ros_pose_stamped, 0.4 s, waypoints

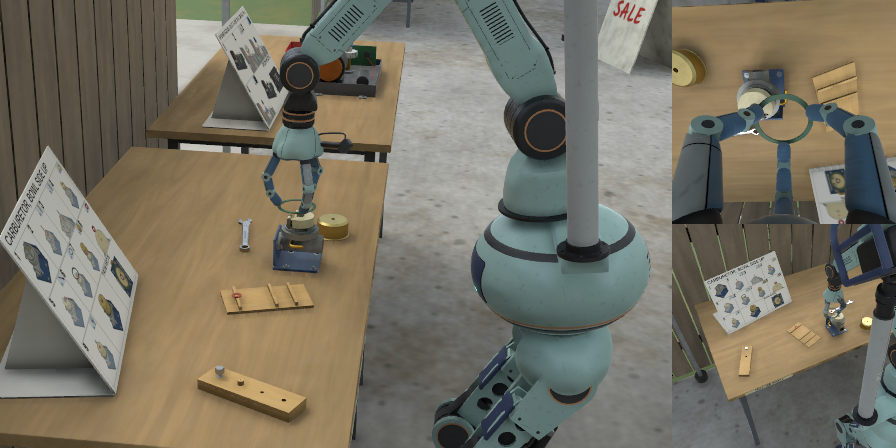R 419 47 153, 0 0 -100, 53 85 0, 56, tips 0 -35 147, 32 18 147, -31 18 147. Base. Camera 198 1832 852, 7 -92 -38, -99 -9 4
pose: {position: {x: 0.4188, y: 0.0466, z: 0.1526}, orientation: {x: 0.276, y: 0.961, z: -0.001, w: 0.001}}
gripper: {position: 0.0557}
thumb: {thumb_x: 0.0000, thumb_y: -0.0349, thumb_z: 0.1467}
index: {index_x: 0.0317, index_y: 0.0184, index_z: 0.1468}
middle: {middle_x: -0.0313, middle_y: 0.0179, middle_z: 0.1473}
base: {forward: 0.0000, left: 0.0000, turn_left: 0.000}

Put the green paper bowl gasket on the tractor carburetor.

pose: {position: {x: 0.4149, y: 0.0036, z: 0.1344}, orientation: {x: 0.260, y: 0.966, z: -0.004, w: -0.002}}
gripper: {position: 0.0402}
thumb: {thumb_x: 0.0000, thumb_y: -0.0296, thumb_z: 0.1454}
index: {index_x: 0.0244, index_y: 0.0139, index_z: 0.1448}
middle: {middle_x: -0.0241, middle_y: 0.0138, middle_z: 0.1452}
base: {forward: -0.0002, left: 0.0000, turn_left: 0.000}
